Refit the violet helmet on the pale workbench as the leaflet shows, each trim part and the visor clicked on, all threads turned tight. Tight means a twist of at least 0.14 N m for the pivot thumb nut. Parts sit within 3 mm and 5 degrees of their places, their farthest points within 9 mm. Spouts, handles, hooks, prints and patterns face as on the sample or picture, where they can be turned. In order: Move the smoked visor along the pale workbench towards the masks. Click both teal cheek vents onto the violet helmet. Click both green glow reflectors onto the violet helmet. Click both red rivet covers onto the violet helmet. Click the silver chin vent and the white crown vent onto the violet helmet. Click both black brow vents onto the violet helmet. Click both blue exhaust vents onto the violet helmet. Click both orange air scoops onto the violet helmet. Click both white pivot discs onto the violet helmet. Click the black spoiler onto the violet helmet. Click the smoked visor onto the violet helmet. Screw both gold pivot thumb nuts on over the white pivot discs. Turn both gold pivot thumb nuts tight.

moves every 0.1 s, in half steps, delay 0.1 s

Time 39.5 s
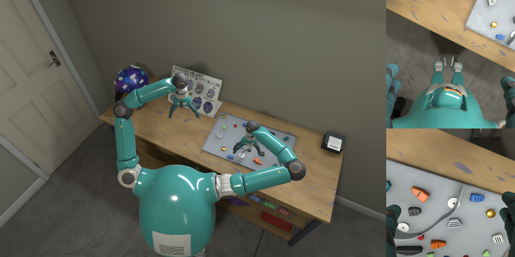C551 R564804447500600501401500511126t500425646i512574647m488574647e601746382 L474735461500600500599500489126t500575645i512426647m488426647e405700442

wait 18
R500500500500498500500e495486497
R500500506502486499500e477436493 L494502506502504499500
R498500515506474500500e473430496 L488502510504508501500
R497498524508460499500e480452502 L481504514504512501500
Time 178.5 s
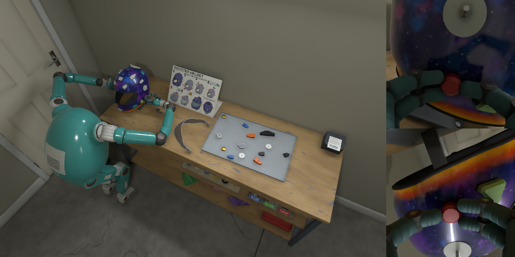C551 R391822591415494553450476417018t500481630i512516631m488516632e424824487 L336823620592493461461472412018t500519629i512484631m488485631e222790618

R523500486501498496500m500504500 L461480510513508500500
R531498486500492487500m500503499 L453448498529520497500t500502500m500496500
R534496487497486478500i500501499m500501499 L453420483542532495500
R527494493495482470500t500501500 L456402474552542492500t500500501
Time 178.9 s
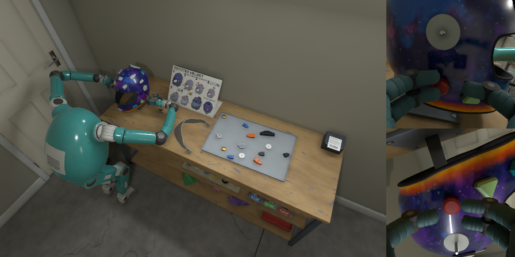C551 R396822588413500549452478415025t500478629i512520631m488520631e425822487 L328815620587499451451486414025t500522628i512479631m488480631e218785616

R519492500494482468500t500501500 L459398471553546489500t500500501
R512488505493484471500 L464402474546546487500e515450495
R510486505493486473500 L467412477538542488500e525456500
R508488506493490477500 L476432483528534489500
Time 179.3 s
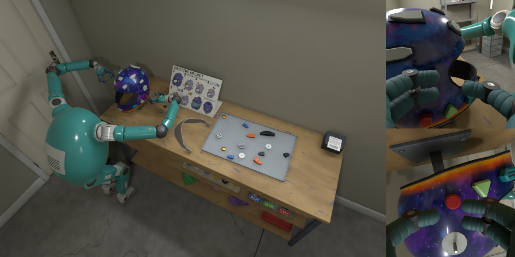C551 R400821588410522537459484410024t500479629i512520631m488520631e427813495 L319793614567515428426520435026t500522629i512479631m488479631e218773614

R505490503495492483500 L482450491520524491500
R503496501 L492474496509514495500
hold
hold
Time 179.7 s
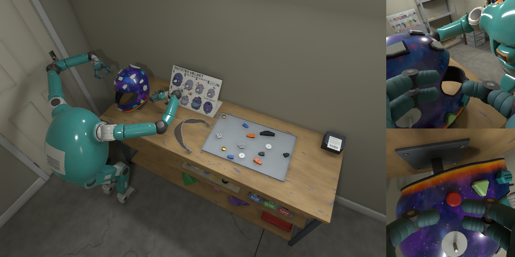C551 R401819588411532532462486409024t500479629i512520631m488520631e427808500 L315785612557521421419530450026t500522629i512479631m488479631e221768614

L500500500
R500498500
R500490500e500494500 L499490498502500499500e496500499
R500474500e498482501 L499476498e494496500
R500458500502500499500e494470502 L497462499e496486499
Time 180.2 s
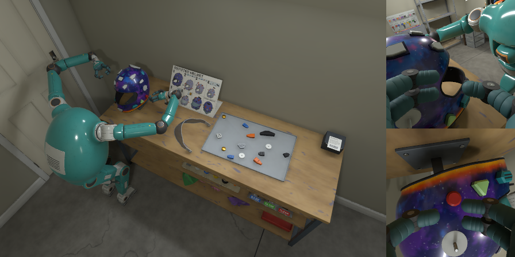C551 R401819588411532532462485409024t500479629i512520631m488520631e427807500 L315784612556521420419530450026t500522629i512479631m488479631e221768615

R500450500e492460502 L499450498e497476499
R498444501e492454502 L499444498502500499500e499468496
R500450500501500497500e492454502 L500450500e501466496
R499456498e490456501 L499456498e501464496
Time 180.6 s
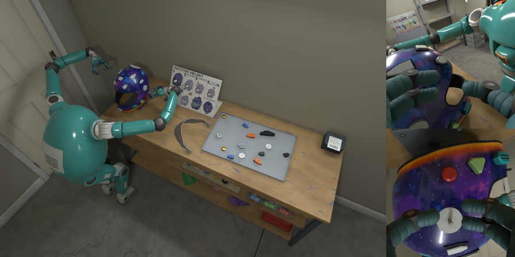C551 R401807588411532533462486409024t500479629i512520630m488520631e426799500 L315773611557522420419532451026t500522629i512479631m488479631e221763614

R499454498e488454502 L499456498e502460493
R500452500e487450504 L500454500e503458491
R500458500e487450504 L500456500500500500500e505460490
R500462500500500500500e485452505 L500460500e505462490
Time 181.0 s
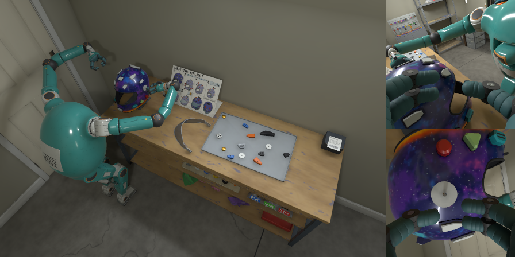C551 R401796588411532533462487409024t500479629i512520630m488520631e423788501 L315762611557522421419532451026t500522629i512479631m488479631e222755613

R498464501e481454506 L500464500e507464487
R500466500e478452509 L500464500e508466487
R501476502498500501500e471454513 L501474502e514472485
Re466462519 L504490505498500501500e519482486
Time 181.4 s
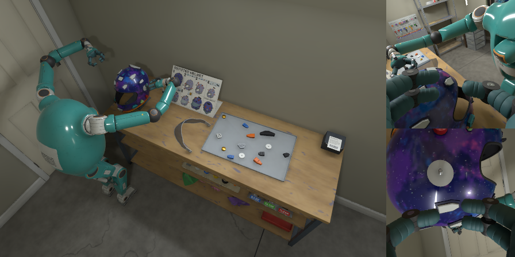C551 R401788588411532533462488408024t500479629i512520630m488520631e419778502 L315753611557522421419532451026t500522629i512479631m488479631e224746610

R501510502496500501500 L504506507496500501500e515500493
R501514502 L504512505
hold
hold
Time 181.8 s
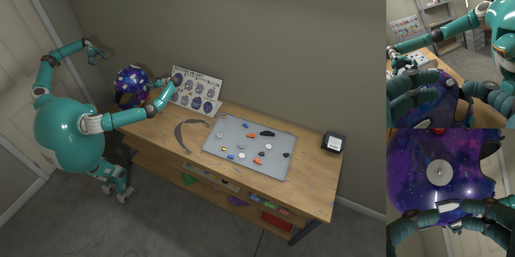C551 R401789588411532532462484409024t500479629i512520630m488520631e414774505 L316755612556521420419530450026t500522629i512479631m488479631e227746609

hold
hold
B500498500
B500495499
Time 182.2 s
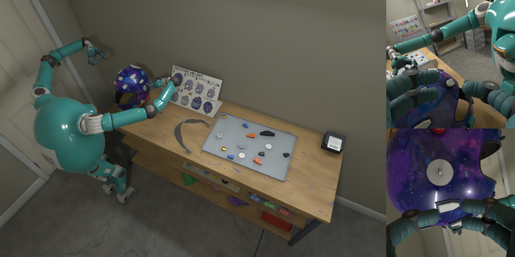C551 R401788588411532532462485409024t500479629i512520630m488520631e415773505 L316753612557521420419531451026t500522629i512479631m488479631e227745609

B500491498
B501487497
B501484496
B501481496
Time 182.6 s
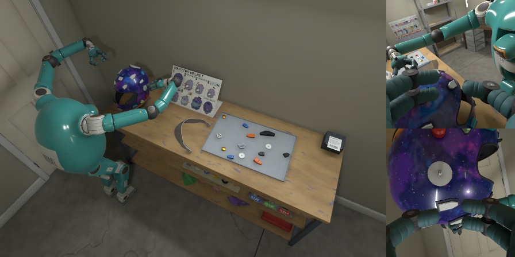C551 R404788586411532533461485409024t500479629i512520630m488520631e418773503 L319753610556521420419531451026t500522629i512479631m488479631e230745607

B501478496
B502474495
B502472494
B502469493
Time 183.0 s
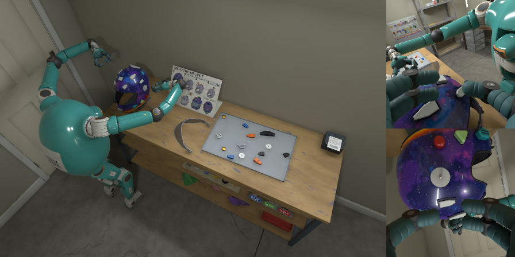C551 R413788581412532534460485409024t500479629i512520630m488520631e427773497 L328753606555521419418531452026t500522629i512479631m488479631e241745604

B502467493
B502466493
B502465492
B502463492
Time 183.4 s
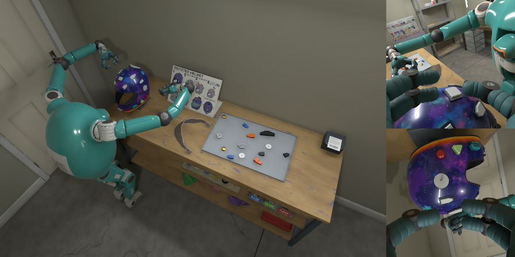C551 R429788571412532536458485410024t500479629i512520630m488520631e440773488 L345753598553521418417531454026t500522629i512479631m488479631e256745598

B502462492
B502462492
B502462492
B502462492
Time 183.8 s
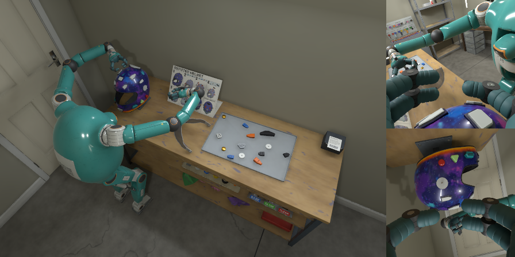C551 R444788561413532538456485411024t500479629i512520630m488520631e454773476 L360753591551521417416531456026t500522629i512479631m488479631e273745592

B502462492
B502463492
B502464493
B502466493
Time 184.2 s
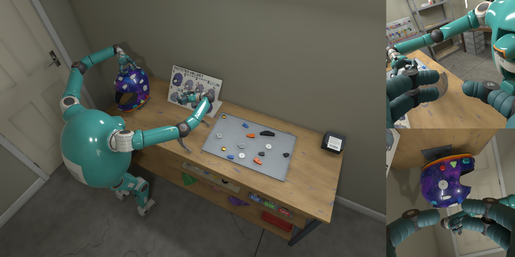C551 R463788549414532540454485413024t500479629i512520630m488520631e469773465 L380753580549521415415531458026t500522629i512479631m488479631e291745585

B502468493
L498500501 B502471493
B501473494
B501476495
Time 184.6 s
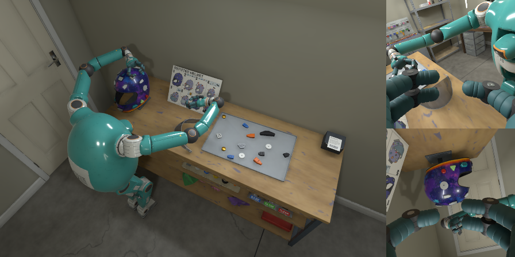C551 R477788538415532542452485414024t500479629i512520630m488520631e481773455 L394753572547521414414531460026t500522629i512479631m488479631e305745578

B501479496
B501482496
B501485497
B501489498
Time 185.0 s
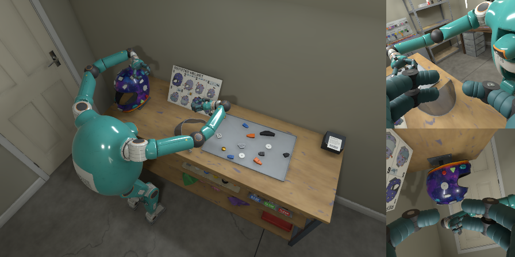C551 R485788532416532543451485414024t500479629i512520630m488520631e489773447 L403753566546521414413531461026t500522629i512479631m488479631e315745574

B501493498
B500496499
B500498500
B501497500
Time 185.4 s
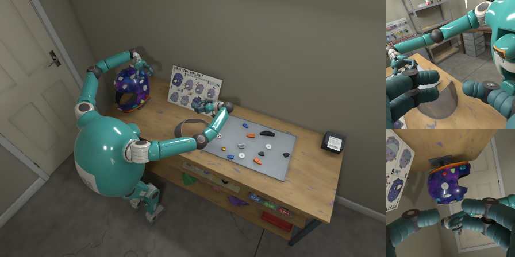C551 R489788529416532544450485415024t500479629i512520630m488520631e492773445 L408753564546521414413531462026t500522629i512479631m488479631e319745572

B501493498
B502489497
B503485497
B504481496
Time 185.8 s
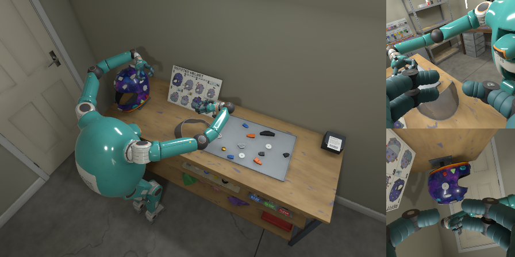C551 R492788527416532544450485415024t500479629i512520630m488520631e495773443 L410753562545521413413531462026t500522629i512479631m488479631e322745571

B504478495
B505476495
B505473495
B506471494
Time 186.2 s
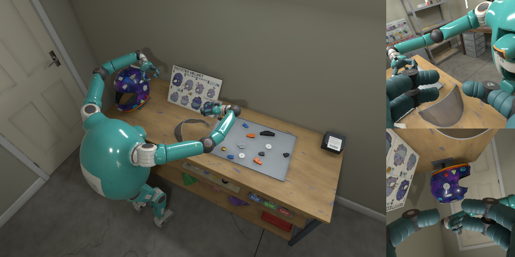C551 R501788521417532545449485415024t500479629i512520630m488520631e503773437 L420753558544521413412531463026t500522629i512479631m488479631e332745567

B506468493
B506466492
B507465492
B507464492
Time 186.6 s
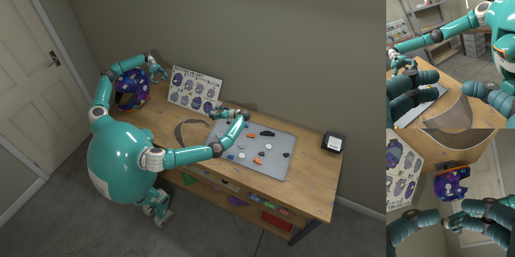C551 R516788512418532547447485417024t500479629i512520630m488520631e515773428 L435753550542521412412531465026t500522629i512479631m488479631e347745562

B507462492
B507462492
B508461492
B508462492
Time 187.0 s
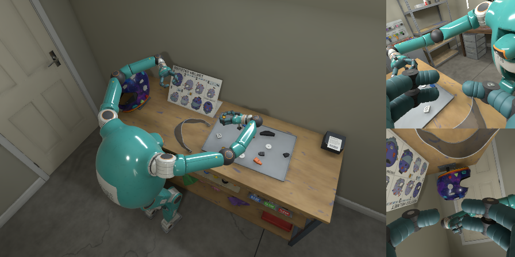C551 R532788501419532549445485418024t500479629i512520630m488520631e530773417 L453753541540521411411531467026t500522629i512479631m488479631e365745555

B507462492
B507463492
B507465492
B506466493
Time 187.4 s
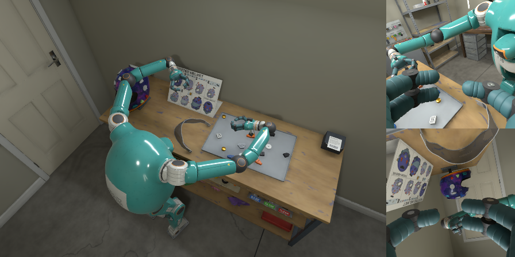C551 R549788489420532551443485419024t500479629i512520630m488520631e544773405 L471753531538521410410531469026t500522629i512479631m488479631e383745547

B506468493
B506471494
B505473494
B504476495
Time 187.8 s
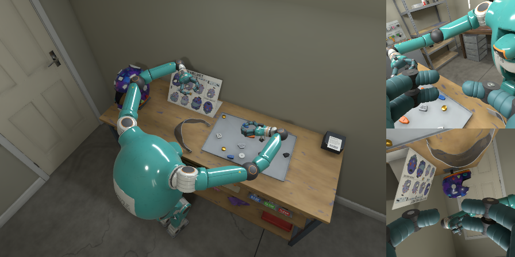C551 R561788480421532552441485420024t500479629i512520630m488520631e556773395 L484753523536521409409531471026t500522629i512479631m488479631e398745540

B504479495
B504482496
B503485497
B502489498
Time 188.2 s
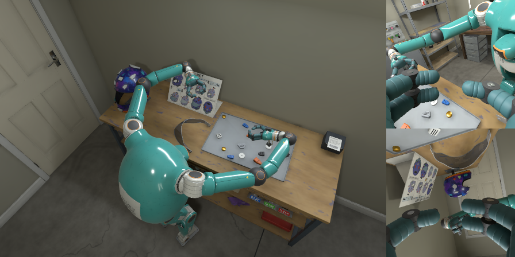C551 R572788472422532554440485421024t500479629i512520630m488520631e564773388 L495753516535521409409531473026t500522629i512479631m488479631e408745536

B501492498
hold
hold
hold
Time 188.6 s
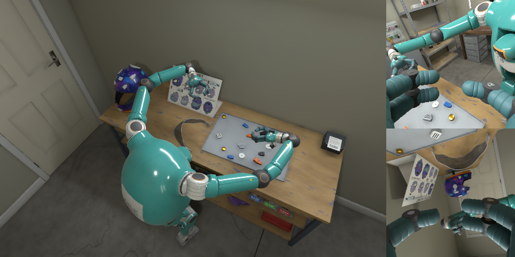C551 R575788469422532554439485422024t500479629i512520630m488520631e567773385 L499753514534521408409531473026t500522629i512479631m488479631e412745534

R494512508499498490500t500495500i500505500m500505500 L506518500511502494500t500505501i500495500m500495500
R491526511498496480500t500490500i500510500m500510500 L518538496526506490500t500510501i500490500m500490500
R486540517497494470500 L527558493541510485500t500509500
R482550522496490459500 L534576494552514479500
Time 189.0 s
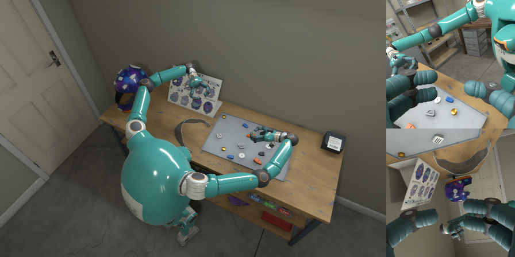C551 R574791470424538553440489421032t500475629i512524631m488524631e567773385 L500757514533528410410537478033t500526630i512475631m488475631e413745533

R479554528496486453500 L538588494558520478500
R481558527493484452500 L540592494560526479500
R484560524491484452500 L541596491561530481500
R486556521491482452500 L543596491562532483500
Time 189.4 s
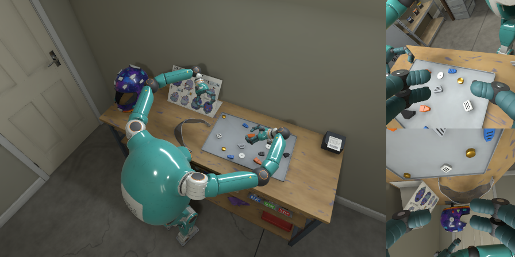C551 R570803475436564543447505415044t500469629i512530631m488530631e567772388 L508777513527558424416554511045t500532629i512469631m488469631e421745532

R488554521489480453500 L541598491561534487500
R490552520487478454500 L541600489558538490500
R491552519486478456500 L541600491555540493500
R493552517486476456500 L539602492554542498500
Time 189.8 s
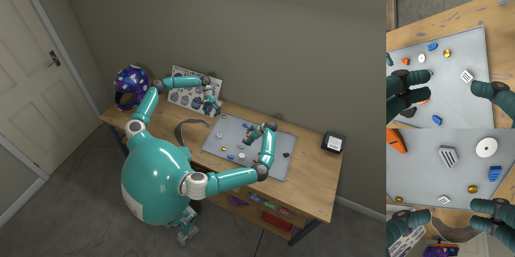C551 R568816480457586529464514408044t500469629i512530631m488530631e566769393 L517799511518585450431547556045t500532629i512469631m488469631e432745529

R495552516484476457500 L539602490551542503500
R495550516481476460500 L537600490547540504500
R495550516480476464500 L533594492542538506500
R496548514482478470500 L526586496533532506500
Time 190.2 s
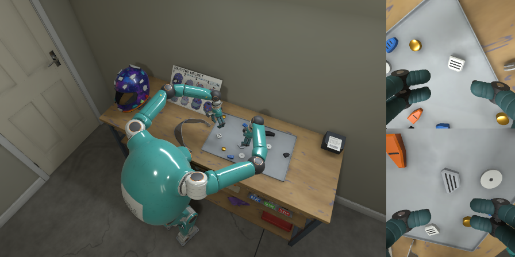C551 R568827483483598512486509401044t500469629i512530631m488530631e563768403 L525822509506598482455519587045t500532629i512469631m488469631e448749522

R498542507487486479500 L518568496523520505500
R499534504494492487500 L510548497514510504500
R499520503498496494500 L506524498
R498508501 L502508499502502499500
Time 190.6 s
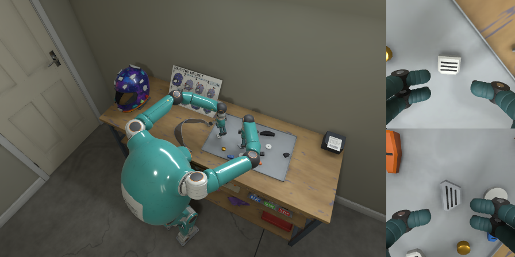C551 R568837485499600501499501400044t500469629i512530631m488530631e559769411 L529837509500600499471501596045t500532629i512469631m488469631e458755515

hold
hold
R498510501499500498500 L495516497
R497520503 L492530496
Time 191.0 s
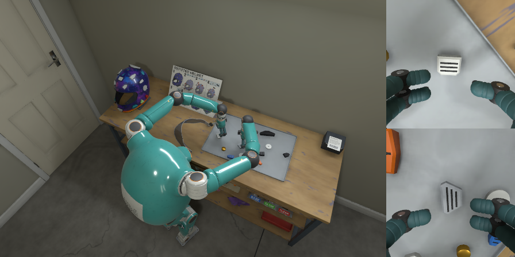C551 R567838485500600501499501400044t500469629i512530631m488530631e558770411 L529838509500600500472500596045t500532629i512469631m488469631e458755514

R497530503 L490538495
R499534503500502500500 L492536496499502498500
R500534500 L497534497
R500528500 L497528499
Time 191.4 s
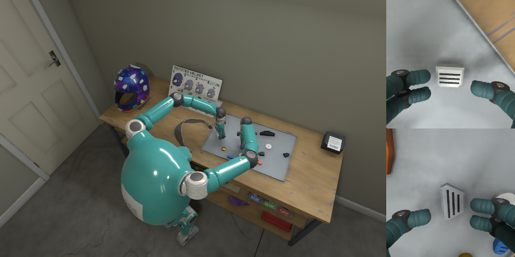C551 R567842485501600500499500400044t500469629i512530631m488530631e557773412 L528844508500600500472500596045t500532629i512469631m488469631e458759515

R498520501 L500520500
R500514500 L500514500
R500510500 L500510500
R500508500 L500508500
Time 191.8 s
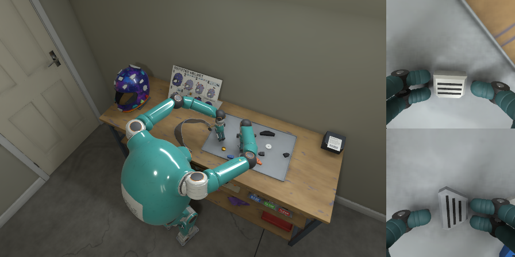C551 R567848485501600500499500400044t500469629i512530631m488530631e556775413 L527850508501600500472500596045t500532629i512469631m488469631e458762514

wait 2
L500500500
hold
Rt500506500i500496500m500496500 Lt500494500i500504500m500504500
Rt500507500i500495500m500495500 Lt500493500i500505500m500505500
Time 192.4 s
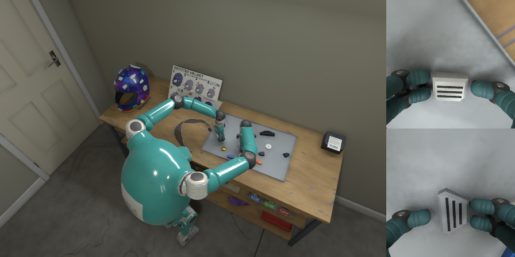C551 R567849485501600500499500400044t500469629i512530631m488530631e556776413 L527851508501600500472500596045t500532629i512469631m488469631e458763514

Ri500495500m500495500 Li500505500m500505500
Ri500495500m500495500 Lt500496500i500505500m500505500
Rt500502500i500495500m500495500 Lt500502500i500501500m500501500
Ri500495500m500495500 Lt500497498i500504498m500504498
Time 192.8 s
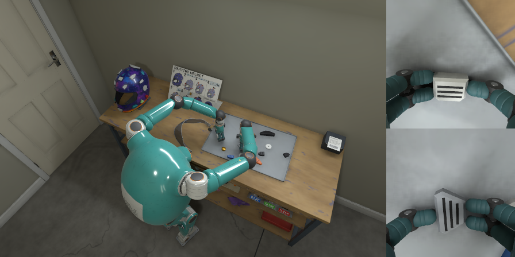C551 R567849485501600500499500400032t500475629i512524631m488524631e556776413 L527851508501600500472500596035t500526630i512474631m488474631e458763514

Rt500499499i500499499m500498499 Lt500491495i500508496m500508496
Rt500505497i500495498m500495498 Lt500486493i500511495m500511495
Rt500511494i500491495m500491495 Lt500488495
Rt500513494i500490495m500490495 Lt500487495i500511496m500511496
